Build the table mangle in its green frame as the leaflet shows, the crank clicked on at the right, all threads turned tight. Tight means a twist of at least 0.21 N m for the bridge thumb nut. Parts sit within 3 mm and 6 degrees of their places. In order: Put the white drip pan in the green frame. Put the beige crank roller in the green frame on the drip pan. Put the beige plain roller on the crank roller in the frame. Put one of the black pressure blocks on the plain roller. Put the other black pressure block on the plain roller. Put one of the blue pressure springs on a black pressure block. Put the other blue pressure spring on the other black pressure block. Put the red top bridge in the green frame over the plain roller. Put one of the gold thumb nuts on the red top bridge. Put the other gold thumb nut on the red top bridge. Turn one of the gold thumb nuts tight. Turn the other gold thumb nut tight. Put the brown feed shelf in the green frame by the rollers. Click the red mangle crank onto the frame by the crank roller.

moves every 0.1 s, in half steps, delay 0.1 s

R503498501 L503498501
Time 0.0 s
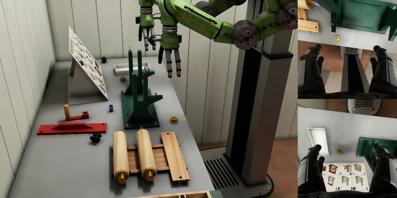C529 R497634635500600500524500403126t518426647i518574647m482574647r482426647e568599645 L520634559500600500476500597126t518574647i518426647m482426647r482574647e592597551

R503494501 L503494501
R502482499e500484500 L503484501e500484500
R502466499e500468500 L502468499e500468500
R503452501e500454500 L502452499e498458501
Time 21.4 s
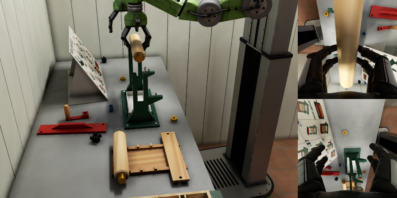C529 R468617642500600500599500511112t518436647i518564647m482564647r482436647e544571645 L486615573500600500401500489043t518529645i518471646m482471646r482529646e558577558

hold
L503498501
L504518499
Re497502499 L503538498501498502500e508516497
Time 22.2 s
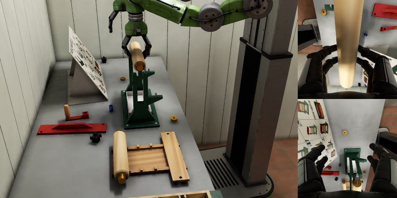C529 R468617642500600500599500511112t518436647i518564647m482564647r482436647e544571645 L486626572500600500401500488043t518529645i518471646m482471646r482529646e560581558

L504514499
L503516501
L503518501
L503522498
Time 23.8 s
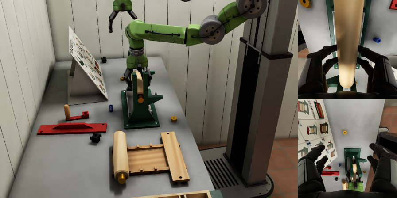C529 R468617642500600500599500511112t518436647i518564647m482564647r482436647e544571645 L486662572500600500401500489043t518529645i518471646m482471646r482529646e562594557

hold
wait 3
L504500499500500500500t500484495i500523493m500523493r500477493
Lt500501500i500501500m500501500r500499500
Li500499500m500499500r500501500
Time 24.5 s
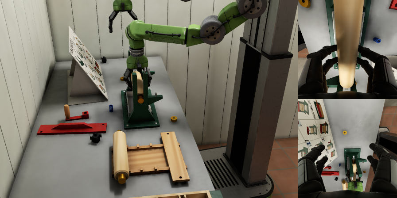C529 R468617642500600500599500511112t518436647i518564647m482564647r482436647e544571645 L486662572499600500401500489043t518530645i518470646m482470646r482530646e562594557

Lt500501500i500499500m500499500r500501500
Lt500501500i500498500m500498500r500501500
Lt500502500i500498500m500498500r500501500
Lt500509500i500491500m500491500r500508500
Lt500511500i500490500m500490500r500512500
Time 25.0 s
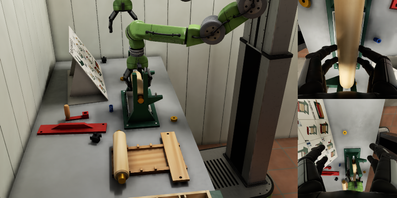C529 R468617642500600500599500511112t518436647i518564647m482564647r482436647e544571645 L486662572500600500401500489049t518533646i518468646m482468646r482533646e562594557

Lt500508501m500491501r500509501
Lt500503501
Lr500501500
Li500499501
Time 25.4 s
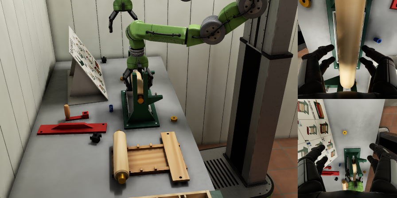C529 R468617642500600500599500511112t518436647i518564647m482564647r482436647e544571645 L486662572500600500401500489069t518543647i518458646m482457647r482544647e563594557

L502484499
L502458499
L502428499
L502402499
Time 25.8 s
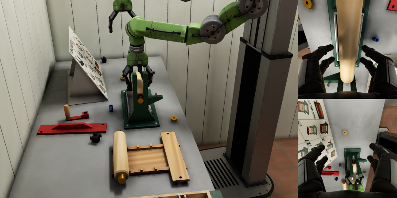C529 R468617642500600500599500511112t518436647i518564647m482564647r482436647e544571645 L486656572500600500401500489070t518543647i518457647m482457647r482543647e563593557

L502388499
L500382500
L502382499
L504380495
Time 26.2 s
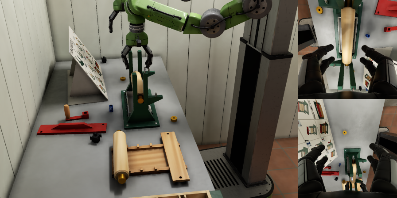C529 R468617642500600500599500511112t518436647i518564647m482564647r482436647e544571645 L486633572499600501401499489070t518543647i518457647m482457647r482543647e562587557

L509402470
L519444427
L529478395
L533492383
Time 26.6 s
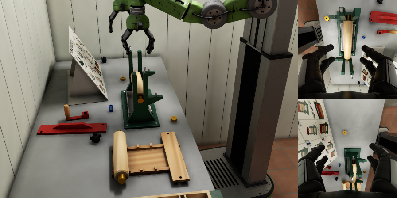C529 R468617642500600500599500511112t518436647i518564647m482564647r482436647e543571645 L489616563499600501401499489070t518543647i518457647m482457647r482543647e562578555

L532496381
L532498381
L531504384
L530514386
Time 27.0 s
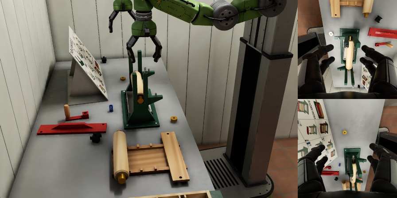C529 R468617642500600500599500511112t518436647i518564647m482564647r482436647e543571645 L495615538499600501401499489070t518543647i518457647m482457647r482543647e568577547

L530530389
L530544394
L528558400
L525570407
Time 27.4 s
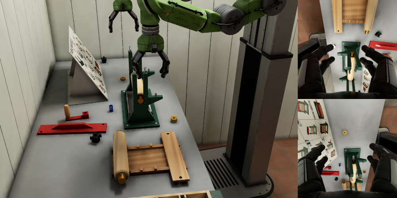C529 R468617642500600500599500511112t518436647i518564647m482564647r482436647e543571645 L502624512500600501401500489070t518543647i518457647m482457647r482543647e572581539

L524576412497500499500
L525578414
L525578414
L523578415
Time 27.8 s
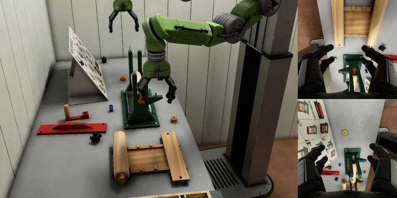C529 R468617642500600500599500511112t518436647i518564647m482564647r482436647e544571645 L506639496501600501401501489070t518543647i518457647m482457647r482543647e572585535

L523578415
L524576417
L521568426
L516552441
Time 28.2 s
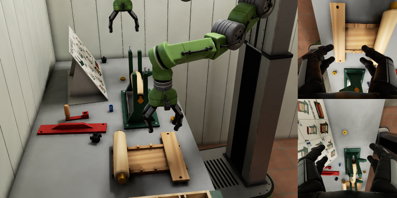C529 R468617642500600500599500511112t518436647i518564647m482564647r482436647e544571645 L511657476501600501401501489070t518543647i518457647m482457647r482543647e570589526

L512532463
L506514487
L502502499
hold
